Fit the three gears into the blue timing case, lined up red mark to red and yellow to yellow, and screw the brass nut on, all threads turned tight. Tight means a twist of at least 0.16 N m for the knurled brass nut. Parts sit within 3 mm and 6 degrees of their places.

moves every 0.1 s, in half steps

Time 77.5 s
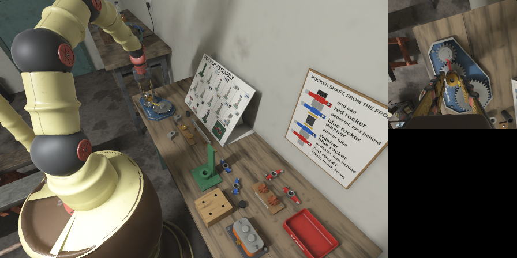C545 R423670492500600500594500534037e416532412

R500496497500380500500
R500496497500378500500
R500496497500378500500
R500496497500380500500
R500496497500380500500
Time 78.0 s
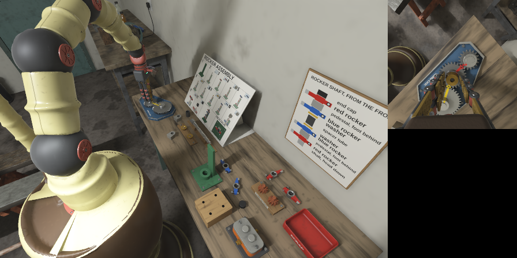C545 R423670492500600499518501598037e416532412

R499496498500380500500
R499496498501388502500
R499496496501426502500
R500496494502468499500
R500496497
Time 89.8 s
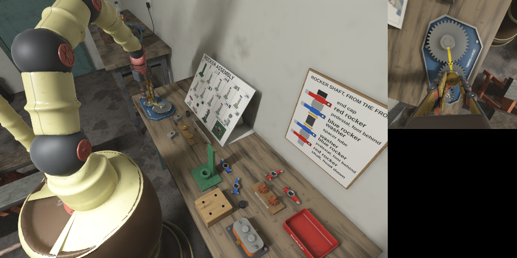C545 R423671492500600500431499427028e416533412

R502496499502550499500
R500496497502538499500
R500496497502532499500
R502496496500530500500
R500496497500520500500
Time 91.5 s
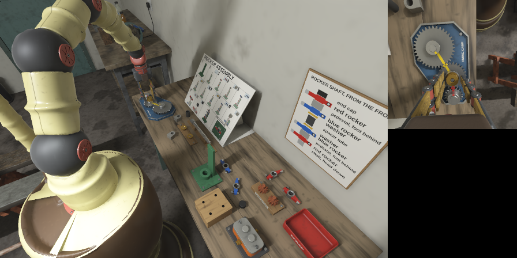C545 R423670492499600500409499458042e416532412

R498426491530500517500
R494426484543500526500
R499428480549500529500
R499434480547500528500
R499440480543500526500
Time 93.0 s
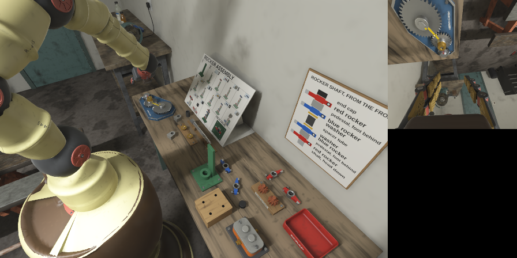C545 R421638482462565566411493455061e422520364

hold
R500496497
hold
hold
hold
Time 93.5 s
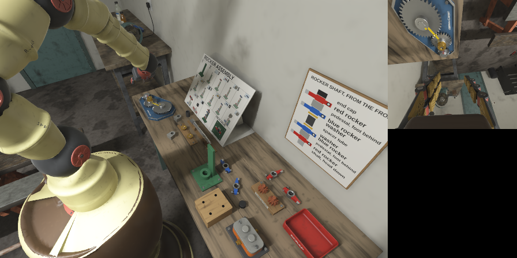C545 R421637481462565566411493455061e422520364

hold
hold
hold
hold
hold
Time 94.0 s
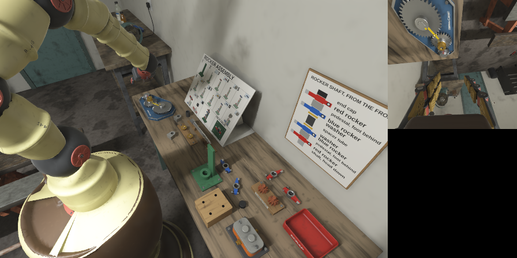C545 R421637481462565566411493455061e422520364

hold
hold
hold
hold
hold
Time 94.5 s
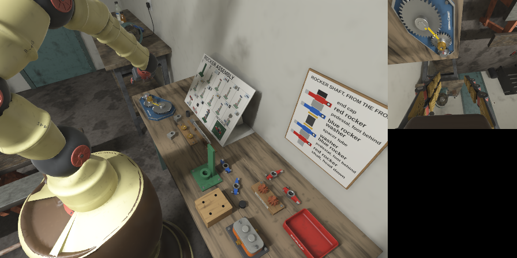C545 R421637481462565566411493455061e422520364

done
